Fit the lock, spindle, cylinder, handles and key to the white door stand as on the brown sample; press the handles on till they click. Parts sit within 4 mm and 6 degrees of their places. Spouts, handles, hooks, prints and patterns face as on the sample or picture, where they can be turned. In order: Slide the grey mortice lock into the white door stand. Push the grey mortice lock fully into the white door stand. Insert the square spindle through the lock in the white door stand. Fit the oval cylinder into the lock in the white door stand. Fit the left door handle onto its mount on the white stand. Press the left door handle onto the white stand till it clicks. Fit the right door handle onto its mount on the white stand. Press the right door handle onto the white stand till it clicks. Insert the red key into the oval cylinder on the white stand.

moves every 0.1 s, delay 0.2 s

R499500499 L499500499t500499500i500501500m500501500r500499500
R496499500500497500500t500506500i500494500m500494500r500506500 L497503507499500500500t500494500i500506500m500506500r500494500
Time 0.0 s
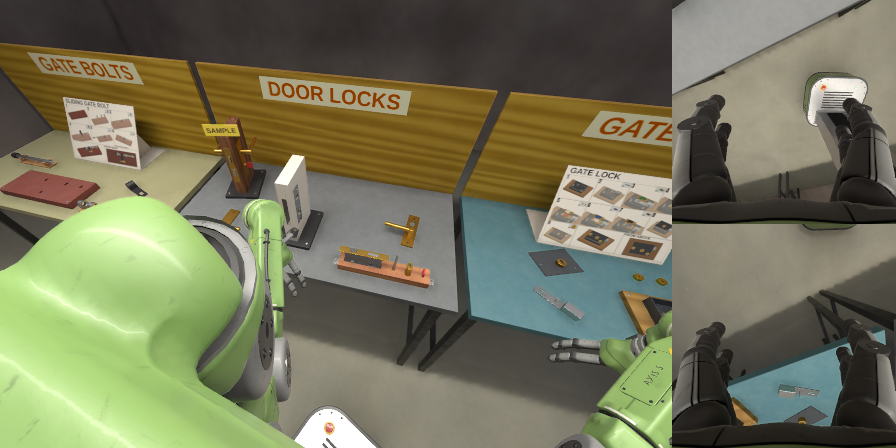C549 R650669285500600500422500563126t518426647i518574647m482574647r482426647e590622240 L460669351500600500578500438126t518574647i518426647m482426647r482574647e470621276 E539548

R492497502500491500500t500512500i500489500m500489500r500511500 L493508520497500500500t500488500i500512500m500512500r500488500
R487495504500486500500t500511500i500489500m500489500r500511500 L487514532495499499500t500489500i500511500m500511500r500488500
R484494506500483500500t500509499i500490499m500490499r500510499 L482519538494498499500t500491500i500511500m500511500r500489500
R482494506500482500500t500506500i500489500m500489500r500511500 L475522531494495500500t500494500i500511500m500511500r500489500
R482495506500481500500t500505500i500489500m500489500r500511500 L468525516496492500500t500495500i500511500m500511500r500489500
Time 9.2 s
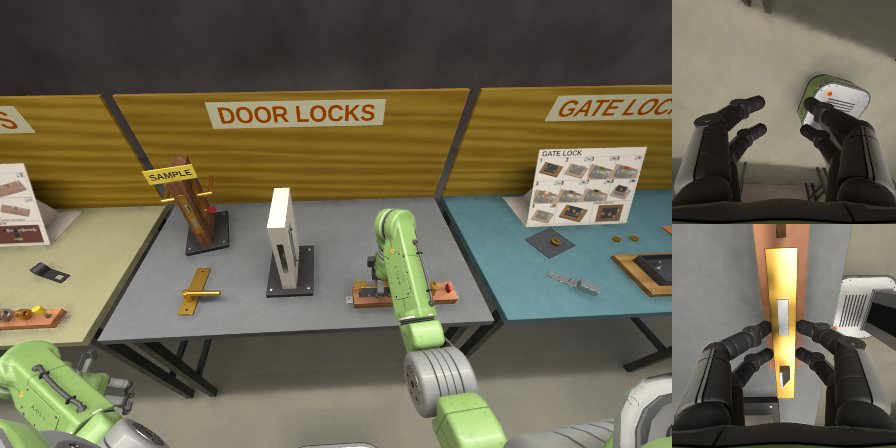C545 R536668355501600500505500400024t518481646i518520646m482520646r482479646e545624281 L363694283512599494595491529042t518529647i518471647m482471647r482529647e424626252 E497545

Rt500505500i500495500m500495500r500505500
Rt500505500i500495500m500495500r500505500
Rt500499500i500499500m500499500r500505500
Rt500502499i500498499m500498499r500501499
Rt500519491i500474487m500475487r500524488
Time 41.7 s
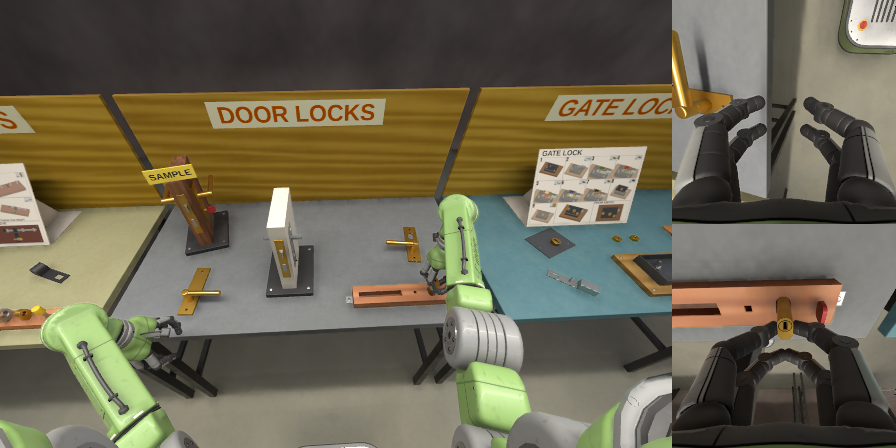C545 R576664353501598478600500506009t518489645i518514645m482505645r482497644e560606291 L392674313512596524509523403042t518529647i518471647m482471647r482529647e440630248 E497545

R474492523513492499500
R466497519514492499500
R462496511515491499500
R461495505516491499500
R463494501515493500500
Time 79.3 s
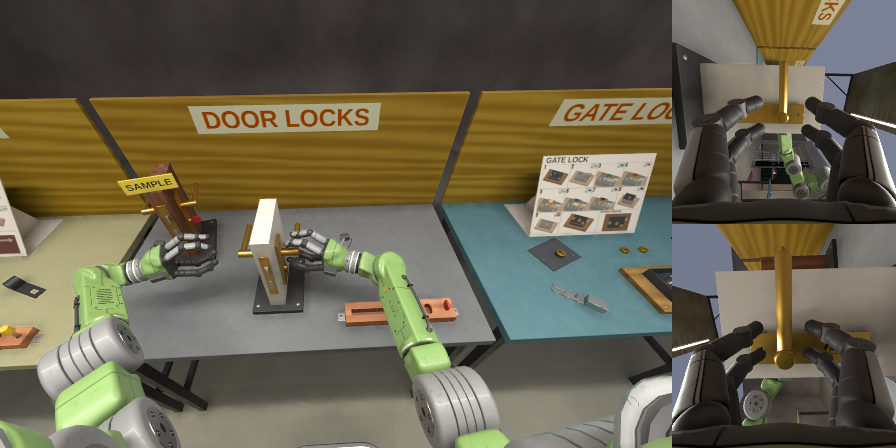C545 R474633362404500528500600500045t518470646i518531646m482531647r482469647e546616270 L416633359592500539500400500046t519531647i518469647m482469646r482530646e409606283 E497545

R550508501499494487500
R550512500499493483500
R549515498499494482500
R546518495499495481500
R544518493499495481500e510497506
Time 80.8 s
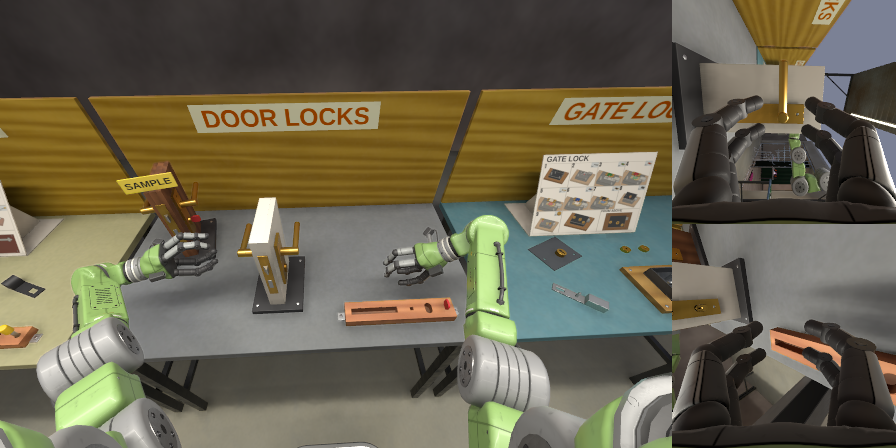C545 R546653355434575508575566502046t518469646i518531646m482531647r482469647e562606278 L416632359592500539500400500046t519531647i518469647m482469646r482530646e409606283 E497545

R535504485497497480500
R532502484497498480500
R531503482496498481500
R531503481495498481500
R530504481493497482500
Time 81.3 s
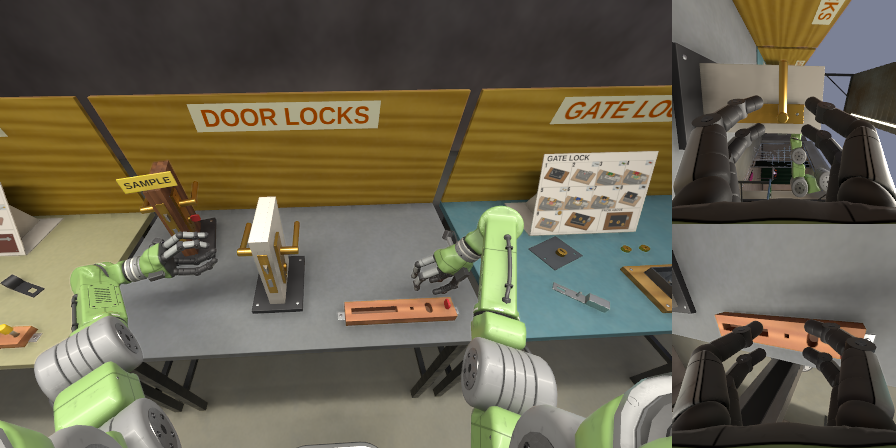C545 R566656348463593501593537503046t518469646i518531646m482531647r482469647e562605275 L416632359592500539500400500046t519531647i518469647m482469646r482530646e409605283 E497545

R527507482491497483500
R520509485491497485500
R511510491492498488500
R504508496495499492500
Re499506504
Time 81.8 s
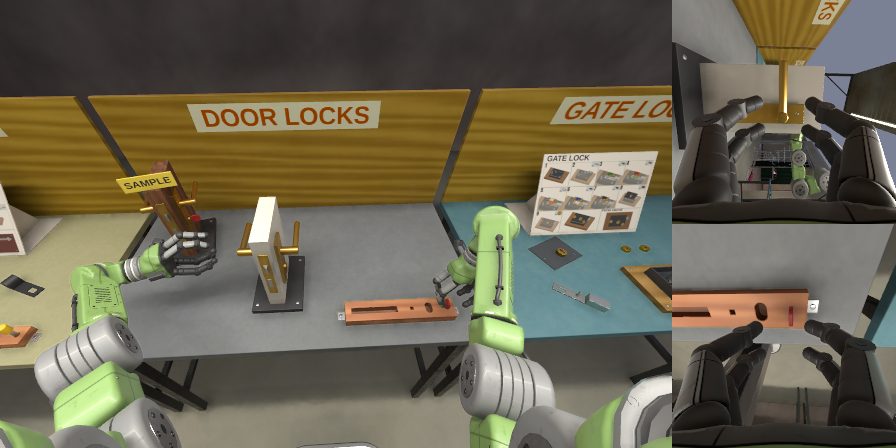C545 R581659339493599488600507505046t518469646i518531646m482531647r482469647e561606274 L416632359592500539500400500046t519531647i518469647m482469646r482530646e409605283 E497545

hold
R500500499500500500500
hold
R499505499t500505500i500495500m500494500r500505500
R499514499
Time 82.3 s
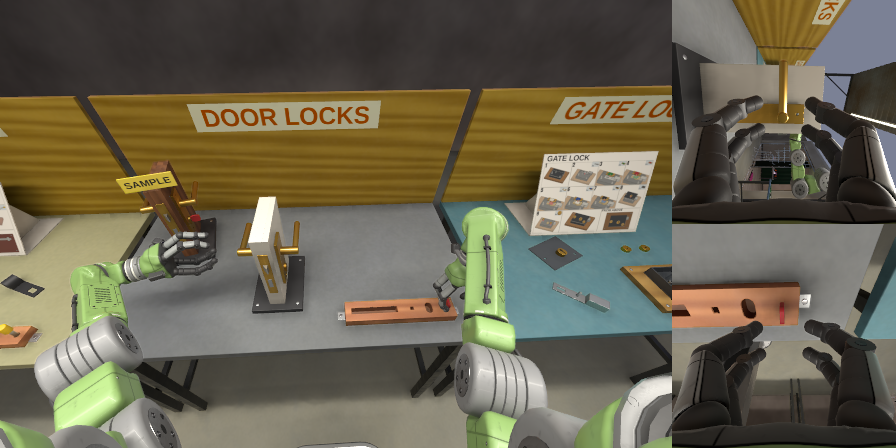C545 R582661338501599483600500506046t518469646i518531646m482531647r482469647e560607275 L416632359592500539500400500046t519531647i518469647m482469646r482530646e409605283 E497545

R499520498t500505500m500494500r500506500
R500520498500500500500t500505500i500495500m500494500r500506500
R500516498t500504500m500494500r500506500
Rt500504500i500496500m500494500r500506500
Rt500504500i500496500m500494500r500506500
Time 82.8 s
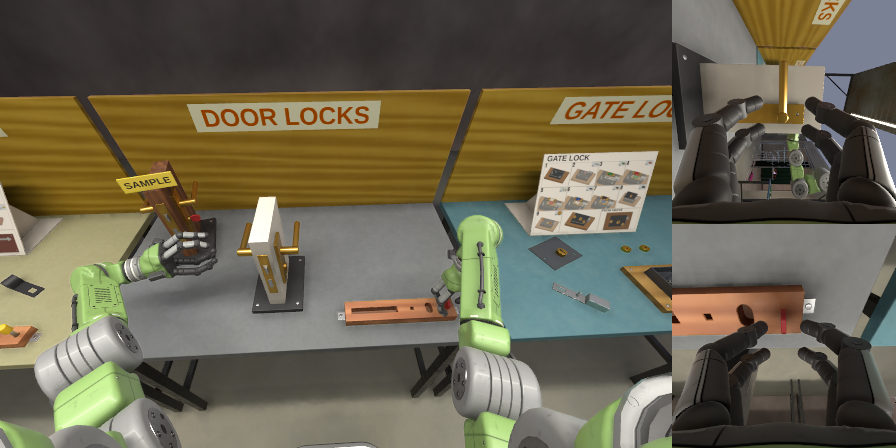C545 R582668337501598482600500505034t518476646i518525646m482524647r482476647e560611275 L416632359592500539500400500046t519531647i518469647m482469646r482530646e409605283 E497545

Rt500504500i500496500m500494499r500506499
Rt500504500i500496500m500494499r500506499
Rt500504500i500496500m500494500r500505500
Rt500504500i500496500r500504500
Rt500504500i500496500m500496500r500504500
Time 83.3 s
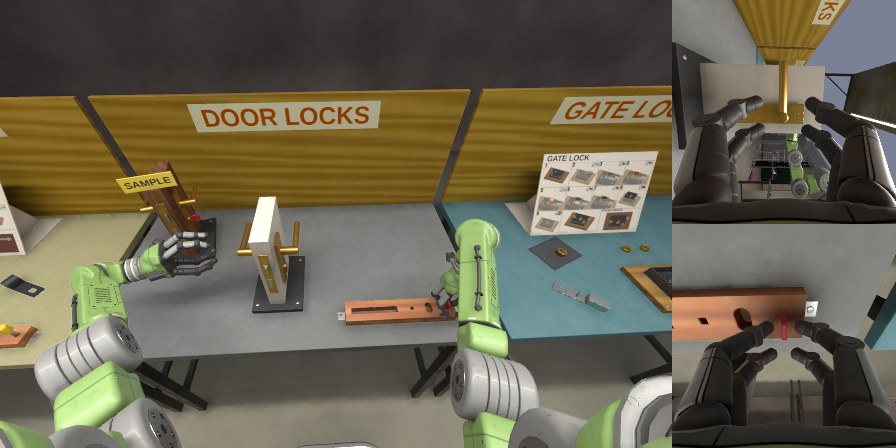C545 R582669337501598483600500505021t518482646i518519646m482515646r482484646e560612275 L416632359592500539500400500046t519531647i518469647m482469646r482530646e409605283 E497545

Rt500504500i500496500m500495500r500505500
Rt500504500i500496500m500495500
Rt500504500i500496500m500495500r500505500
Rt500504500i500496500m500496500r500505500
Rt500504500i500495500
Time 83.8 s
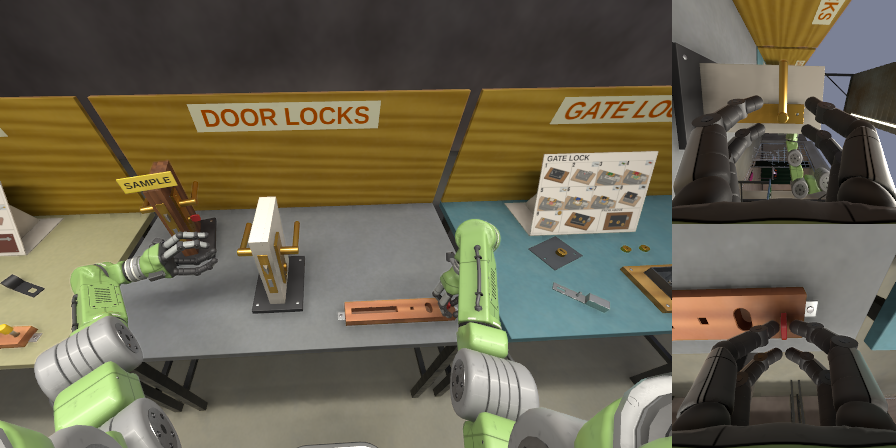C545 R582669337501598483600500505009t518489646i518514646m482508647r482491647e560612274 L416632359592500539500400500046t519531647i518469647m482469646r482530646e409605283 E497545

Rt500502500i500498500
Rt500508496i500488494m500486493r500513493
Rt500517491i500475486m500473484r500525485
R501501499t500523486i500467479m500465476r500534477
R501501499r500533478
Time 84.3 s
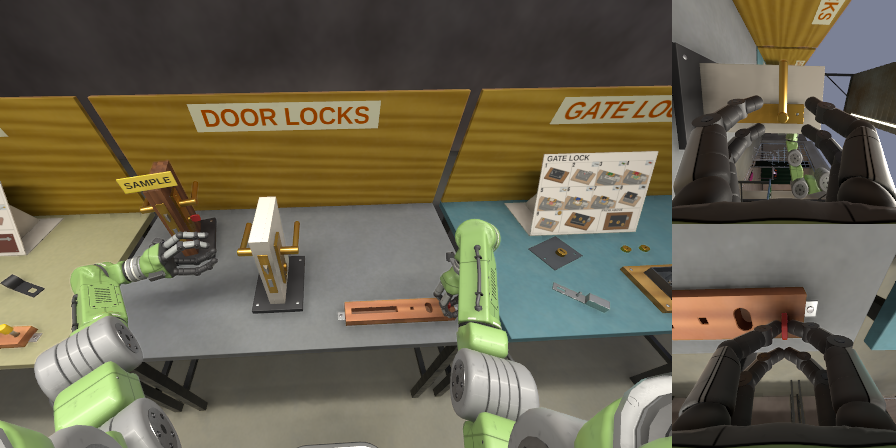C545 R582669337501598483600500505001t518492646i518510646m482505647r482494646e560612274 L416632359592500539500400500046t519531647i518469647m482469646r482530646e409605283 E497545

R501501499
hold
hold
hold
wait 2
R500488499e500496501
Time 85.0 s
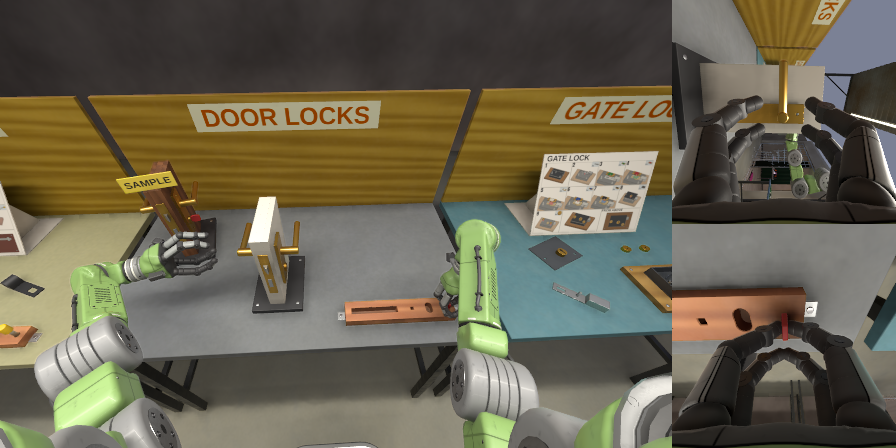C545 R582670337501598483600500505000t518494645i518509646m482504646r482495646e560612275 L416632359592500539500400500046t519531647i518469647m482469646r482530646e409605283 E497545

R500476499500499500500e500491501
R500474500502497503500
R500481501504494506500
R496487505507492509500
R491491509508490510500
